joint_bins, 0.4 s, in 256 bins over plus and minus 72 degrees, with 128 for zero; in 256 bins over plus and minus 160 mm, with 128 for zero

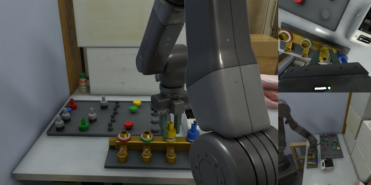R joints -3 29 116 0 36 -2, 395 -47 826, 0 0 -100, 8 -100 0, 35. Torso joints 390. Base. Camera -186 249 1228, 87 -30 -39, -33 -94 -1

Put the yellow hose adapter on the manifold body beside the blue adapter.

128 128 128 128 128 204 1 128 128 128 128
